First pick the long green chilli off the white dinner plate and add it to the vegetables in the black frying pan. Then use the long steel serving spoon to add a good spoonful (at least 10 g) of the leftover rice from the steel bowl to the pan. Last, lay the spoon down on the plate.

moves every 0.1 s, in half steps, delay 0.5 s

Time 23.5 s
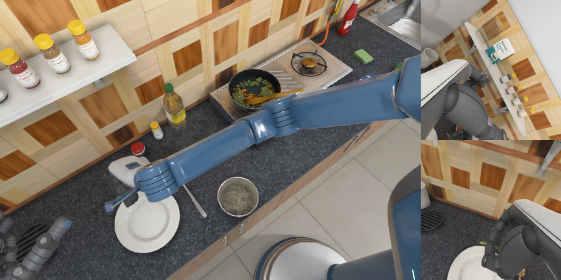C559 R416701319469593480444499583000t525553654i526576657m509562596r486558585l470557577e544669370 L408612276516500599597481485136t521515675i530352677m506351678r482350673l460353646e513670172

R570500587498522499500m500500499r500501499l500500499e554502544
R570502585498522499500t500505498i500496497m500500497r500501498l500501498e556502540
R570504585498522499500i500495497r500501497e556498538
R572504586501524498500m500501497l501501498e555496535
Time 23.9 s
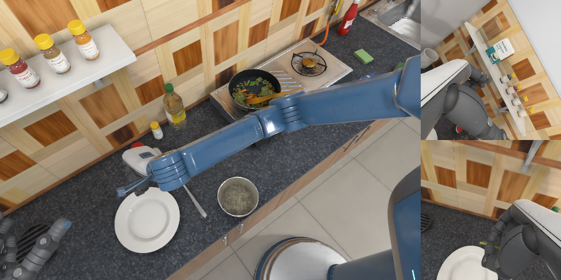C559 R427701333466592482454500589000t525553654i526576657m509562596r486558585l470557577e556672379 L408612276516500599597481485136t521515675i530352677m506351678r482350673l460353646e513670172

R572504588501524498500e555494535
R570504587498524499500e555494534
R570504587498524499500e556492532
R572504586500524500500e554490529
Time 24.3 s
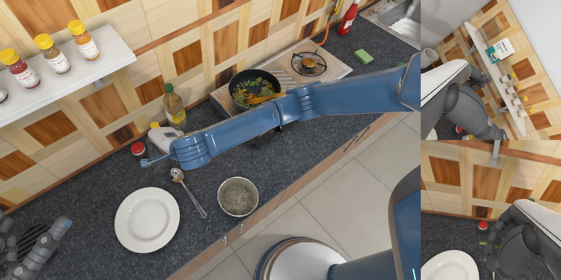C559 R440701350462592486467501595000t524553655i527576658m509563595r486559584l469558576e567672387 L408612277516500599597481485136t521515675i530352677m506351678r482350673l460353646e513670172

R572506586500526500500e555488527
R570508585501526498500e553486525
R570506585501526498500e551484524
R570508585498526499500e552484522
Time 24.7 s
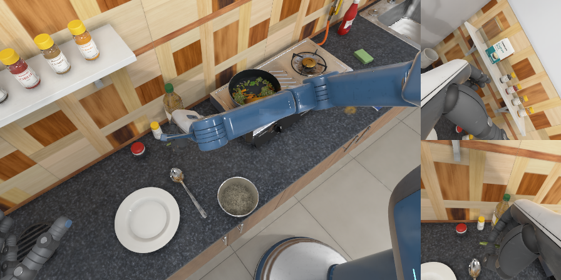C559 R456702371460591492486502599000t524553655i526576657m509563592r486559582l470559574e585670398 L408612277516500599597481485136t521515675i530352677m506351678r482350673l460353646e513670172

R570510585498526499500e552484520
R570510585501526498500e551482518
R570510585501524498500e549480517
R570512585500524500500e550480515
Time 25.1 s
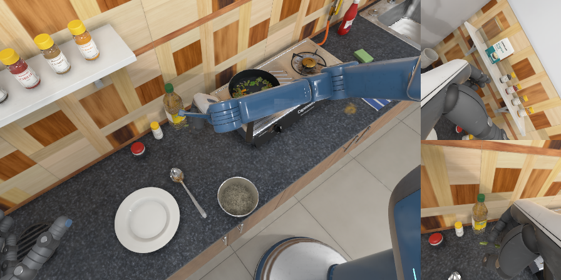C559 R470704388459591498503503600000t524553655i526576657m509563592r486559582l470559574e596668403 L408612277516500599597481485136t521515675i530352677m506351678r482350673l460353646e513670172

R570516585500524500500e548482513
R571516583500524500500e545482510
R571518583501522498500e543482510
R569518583501520498500e542482507
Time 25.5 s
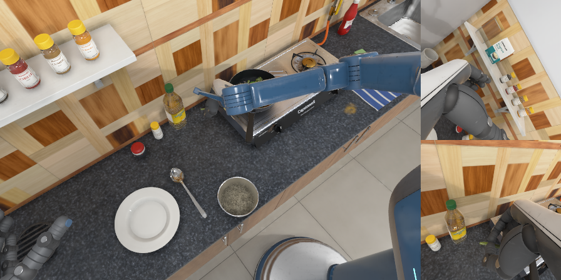C559 R484706407458591504521505598000t524553655i526576657m509563592r486559582l470559574e610663408 L408612277515500599597481485136t521515675i530352677m506351678r482350673l460353646e513670172

R569520583500520500500e538482504
R569524581500520500500e537484502
R567528580501520498500e531490500
R565532575502518499500e526494497
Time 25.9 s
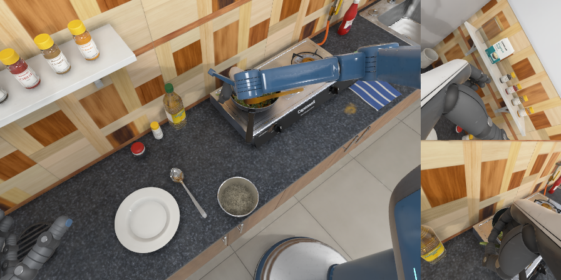C559 R499709427459591510537506593000t524553655i526576657m509563592r486559582l470559574e624658412 L408612277515500599597481485136t521515675i530352677m506351678r482350673l460353646e513670172

R556542567502516501500e519502493
R547556554500514500500e509512488
R535566539501510498500e496522484
R523572523502508499500e489528480
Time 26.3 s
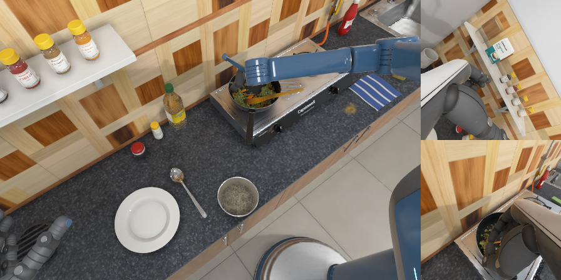C559 R514715445461591515550508586000t524553655i526576657m509563592r486559582l470559574e635653413 L408612277515500599597481485136t521515675i530352677m506351678r482350673l460353646e513670172

R511574511e483530479
R506570502e480532480
R503558497e482528483
R501540496e483522485
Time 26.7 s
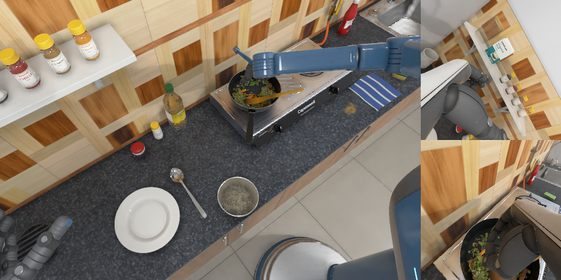C559 R526724461462591519560508580000t524553655i526576657m509563592r486559582l470559574e642653412 L408612277515500599597481485136t521515675i530352677m506351678r482350673l460353646e513670172

R502520494e488514491
Re490508497
Rt502504498i501496498r500501499
Rt502503499i501497499m500499502r500500501l500499501
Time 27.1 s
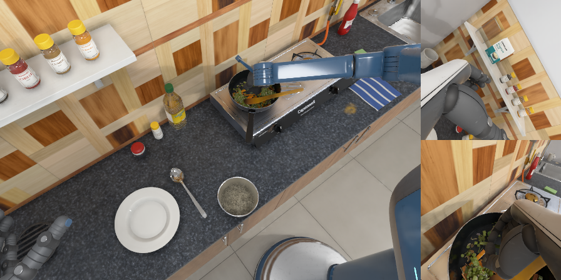C559 R529741465464591520562508578000t524553655i526576657m509563592r486559582l470559574e640658408 L408612277515500599597481485136t521515675i530352677m506351678r482350673l460353646e513670172

Rm500499503r500500502l500499502
Rm500499503r500499503l501499503
R501496496m500500503
hold
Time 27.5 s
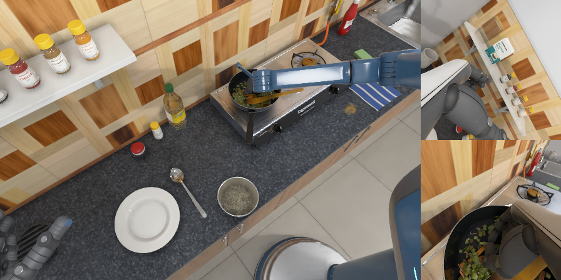C559 R529747465464591521563507578000t524553655i526576657m509563592r486559582l470559574e639661406 L408612277515500599597481485136t521515675i530352677m506351678r482350673l460353646e513670172

R501496496
hold
hold
hold
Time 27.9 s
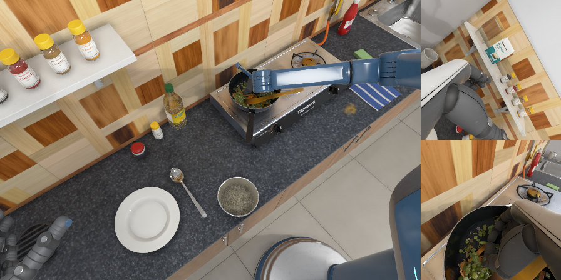C559 R529747465464591521563507578000t525553655i527576658m509562595r486559584l470557577e639661406 L408612277515500599597481485136t521515675i530352677m506351678r482350673l460353646e513670172

Rr500500501
Rt500501499i500499499r500500501
Rt500499500i500501500r500500499
Rr500500499
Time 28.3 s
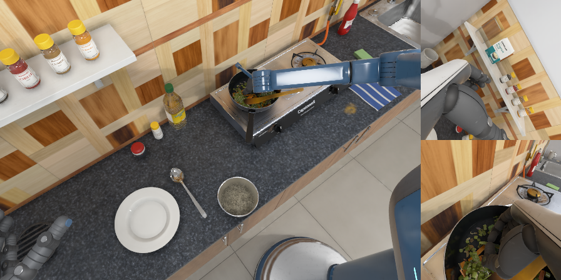C559 R529747465464591521563507578000t525553655i527576658m509562596r486559585l470557577e639661406 L408612277516500599597481485136t521515675i530352677m506351678r482350673l460353646e513670172

Rt500499500i500501500
Rt500496500i499505499m500500503r500500503l500499502
Rt500493500i499508499
Ri499508499m500500503l500500504
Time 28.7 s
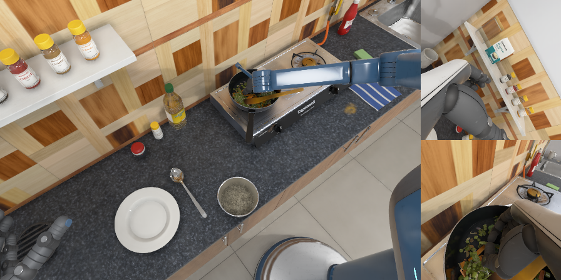C559 R529747465464591521563507578000t525553655i527576658m509562596r486559586l470557577e639661406 L408612277516500599597481485136t521515675i530352677m506351678r482350673l460353646e513670172

Rt499498500i499504500m500500503r499500503l500500504
Rt499501500m500500503l500500502
Rm500500503r500500503l500500502
R503484497m499500503r500500503l501499502
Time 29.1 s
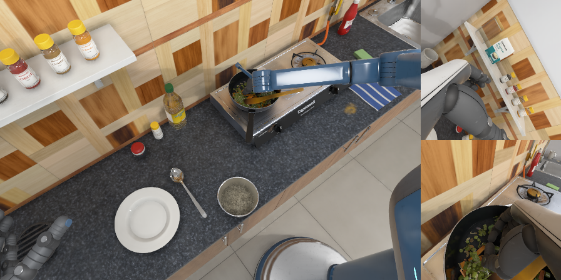C559 R529747465464591521563507578000t525552655i527578657m509562597r486559586l470557578e639661406 L408612277516500599597481485136t521515675i530352677m506351678r482350673l460353646e513670172

R503468497m499500503
R501446496r500499502
R502432492e505476518
R502418484m500500501r500499501e506470522
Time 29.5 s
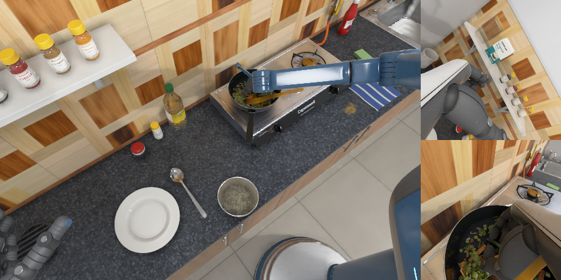C559 R529747465464591521563507578006t524547655i525586657m509562602r486559590l469556582e639661406 L408612277516500599597481485136t521515675i530352677m506351678r482350673l460353646e513670172

R502412476e507474519
R503420468e505480514
R501432465e501486511
R502448471e498492508
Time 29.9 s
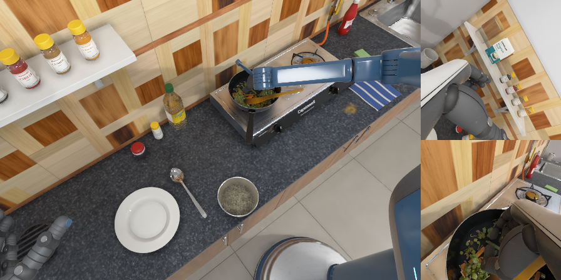C559 R529739464464591521563507578005t524548655i525586657m509562604r486558593l470555584e641657408 L408612277516500599597481485136t521515675i530352677m506351678r482350673l460353646e513670172

R501466480e496496507
R501482490e493498504
hold
R503498497
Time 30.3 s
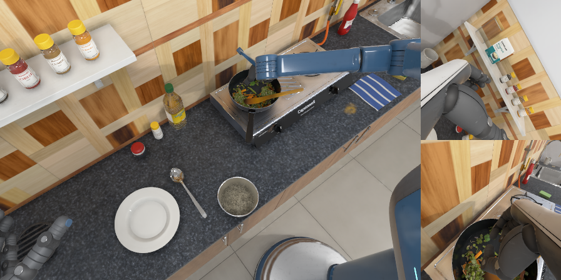C559 R529722459464591521563507578005t524548655i525586657m509562605r486557594l470555584e644652411 L408612277516500599597481485136t521515675i530352677m506351678r482350673l460353646e513670172

hold
hold
hold
hold
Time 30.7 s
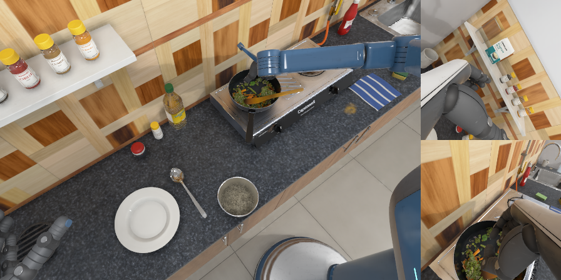C559 R529715456464591521563507578005t524548655i525586657m509562605r486557594l470555584e644651412 L408612277516500599597481485136t521515675i530352677m506351678r482350673l460353646e513670172

hold
hold
hold
hold
hold
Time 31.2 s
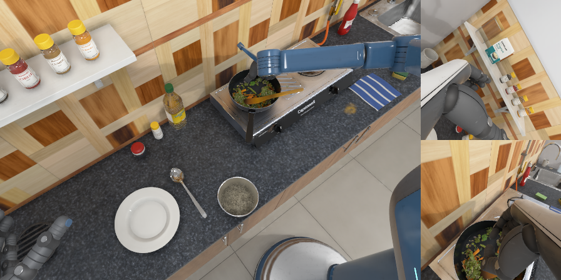C559 R529716456464591521563507578005t524548655i525586657m509562605r486557594l470555584e644651412 L408612277515500599597481485136t521515675i530352677m506351678r482350673l460353646e513670172

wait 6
Ri501499500
hold
hold
Ri499500500
hold
hold
hold
hold
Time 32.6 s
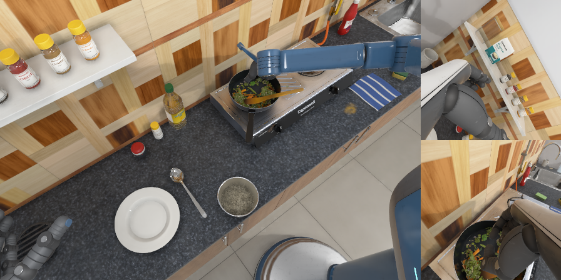C559 R529716456464591521563507578005t524548655i526585657m509562605r486557594l470555584e644651412 L408612277516500599597481485136t521515675i530352677m506351678r482350673l460353646e513670172

hold
hold
hold
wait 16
Ri501500500
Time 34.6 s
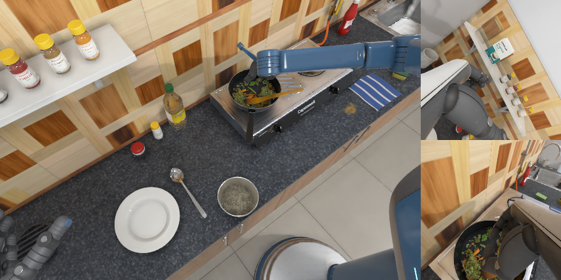C559 R529716456464591521563507578005t524548655i525586657m509562605r486557594l470555584e644651412 L408612277516500599597481485136t521515675i530352677m506351678r482350673l460353646e513670172

hold
hold
Ri499500500
hold
hold
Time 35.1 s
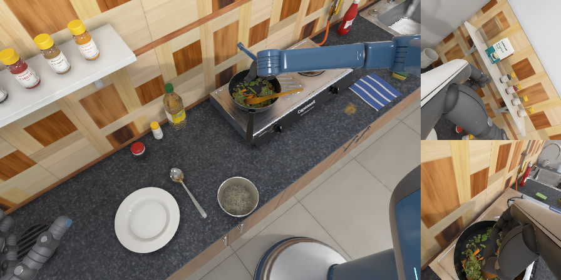C559 R529716456464591521563507578005t524548655i525586657m509562605r486557594l470555584e644651412 L408612277516500599597481485136t521515675i530352677m506351678r482350673l460353646e513670172

hold
Rt500497503i499504505m500500503
Rt500483515i497521517m499503523
Rt500462522i499542521m498529556
Rt498448516i505552512m498562565
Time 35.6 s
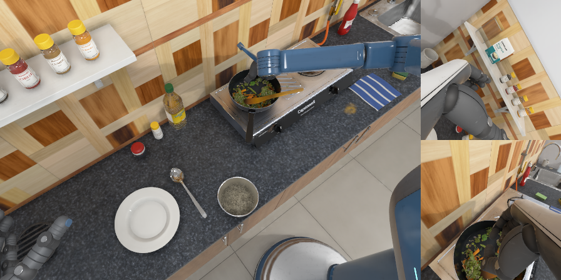C559 R529716456464591521563507578005t524548655i525586657m509562605r486557594l470555584e644651412 L408612277516500599597481485136t521515675i530352677m506351678r482350673l460353646e513670172

Rt500460506i510537502m499572544
Rt498475498i508518498m502552515
Ri505506499m503531501
Rt498495499
hold
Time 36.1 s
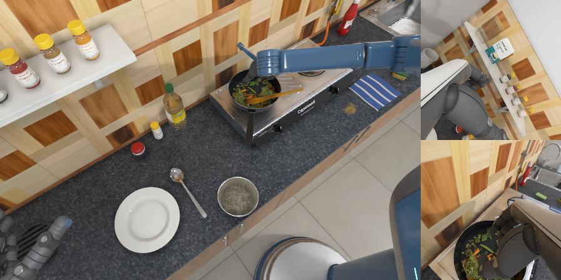C559 R529716456464591521563507578078t524510677i524630679m506589663r486557594l470555584e644651412 L408612277516500599597481485136t521515675i530352677m506351678r482350673l460353646e513670172

R496496491t500508501i500495501m500494500
R486498475499500502500t500512501i500492501m500489500
R473500455499500504500t500514501i500491500m500487500
R456502434499502504500t500511500i501496498m500489500e458536489
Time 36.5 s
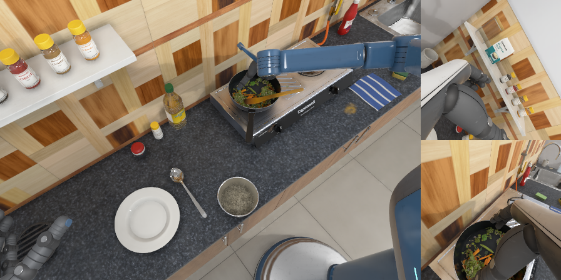C559 R529716456464591521563507578136t522486675i533649677m509645678r486557594l470555584e644651412 L408612277516500599597481485136t521515675i530352677m506351678r482350673l460353646e513670172

R445502419499502504500t500511500m500490500e442542486
R439504413498500506500t500511500i500496499m500490500e434550476
R435508410497500505500t500511500i500493500m500489500e432552469
R436512408495502503500t500511500i500490500m500489500e424554465
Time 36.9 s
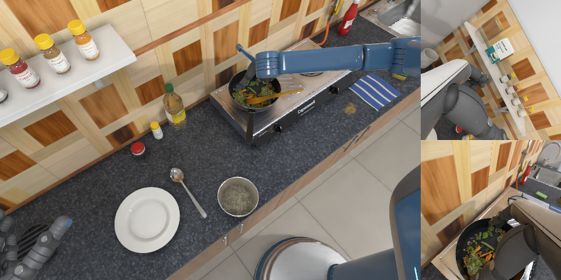C559 R527716452463591520563508578122t522495676i533637680m509640678r486557594l470555584e643652411 L408612277515500599597481485136t521515675i530352677m506351678r482350673l460353646e513670172

R438514409493502502500t500510500i500490500m500489500e422552460
R437516411493502502500t500510500i500490500m500489500e421550456
R437516411494502500500t500509500i500489500m500489500e418548451
R437520411492502500500t500508500i500489500m500489500e415546446
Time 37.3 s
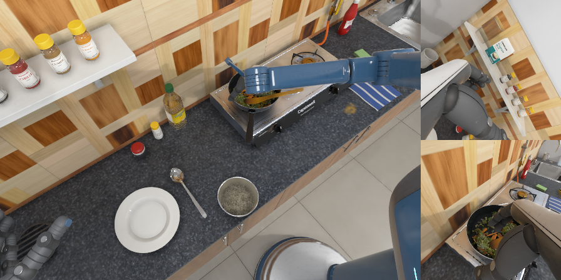C559 R515717435460590520563510577100t522509677i534633678m509627678r486557594l470555584e633661407 L408612277516500599597481485136t521515675i530352677m506351678r482350673l460353646e513670172

R437524411490504499500t500508500i500489500m500490500e414540444
R439526411490504497500t500508500i500489500m500490500e412536441
R443524418491504495500t500509500i500489500m500490500e416530442
R452520433493504496500t500509500i500489500m500495500e425502480
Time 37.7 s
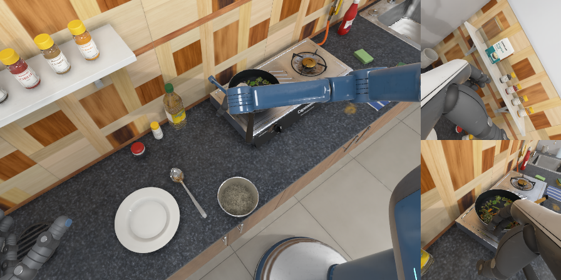C559 R500721416460590518565514575073t522522677i534620678m509612678r486557594l470555584e617672399 L408612277516500599597481485136t521515675i530352677m506351678r482350673l460353646e513670172

R463516446494504498500t500509500i500490500m500495500e428462536
R472514457495504497500t500503500i500495500m500496500e432448554
R469520454493504494500t500503500i500495500e419452538
R455528438491506494500t500502499i500498499r500500499e402458511
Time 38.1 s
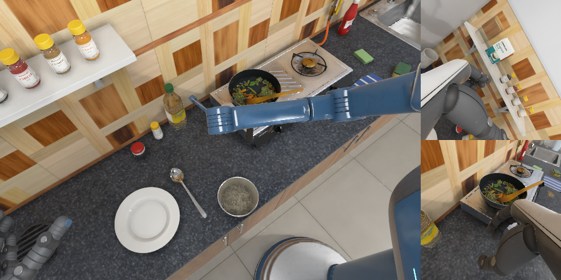C559 R485728395463592513568517571046t522533677i534603678m509597678r486557594l470555584e595683384 L408612277515500599597481485136t521515675i530352677m506351678r482350673l460353646e513670172

R444534423491508489500t500502500i500498500r500499500e388468484
R439536417491508487500t500502500i500499500m500499500r500500499e385478459
R439540417493508488500t499499500i500501500m500500501r500500501e394490434
R443544420493510488500t499500500i500499500m500501500e403498414
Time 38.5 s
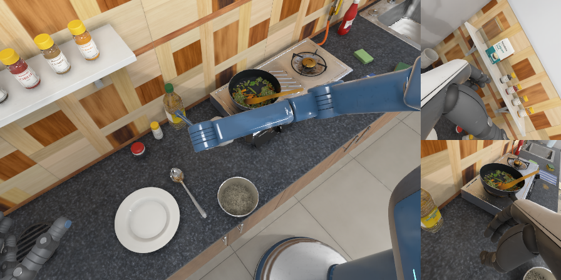C559 R477732383466593513571517568031t522540677i534594678m509591678r486557594l470555584e580674391 L408612277515500599597481485136t521515675i530352677m506351678r482350673l460353646e513670172

R451554429493508486500m500501500e412500406
R462566442495506486500
R472572459495504488500
R484576475494504490500
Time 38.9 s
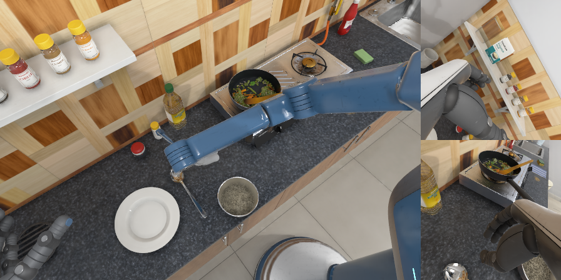C559 R466740369474596511577514563027t522542677i534592678m509591678r486557593l470555584e563670387 L408612277515500599597480485136t521515675i530352677m506351678r482350673l460353646e513670172

R492570490496502493500
R501556496497500495500
R504534501
hold
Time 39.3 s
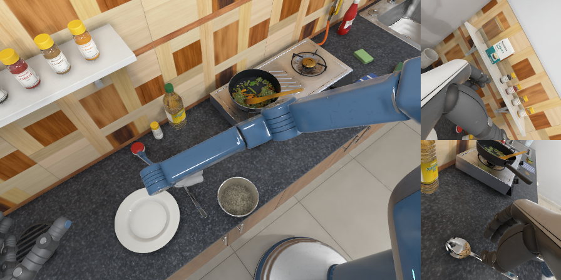C559 R455756354487599509582506557028t521542677i534591678m509591678r486557594l470555584e541670363 L408612276515500599597481485136t521515675i530352677m506351678r482350673l460353646e513670172

R505500503
hold
hold
R502498501
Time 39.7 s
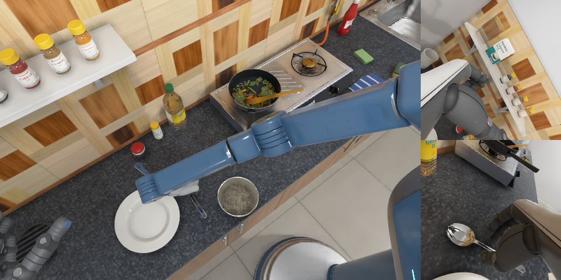C559 R454768352492599507583503556028t521542677i534591678m509591678r486557594l470555584e536669354 L408612276515500599597481485136t521515675i530352677m506351678r482350673l460353646e513670172

hold
R502500501
hold
hold
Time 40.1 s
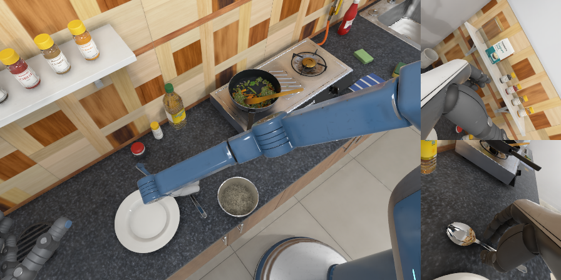C559 R454769352491599507583504556028t521542677i534591678m509591678r486557594l470555584e536670353 L408612276515500599597481485136t521515675i530352677m506351678r482350673l460353646e513670172

hold
hold
hold
hold
hold
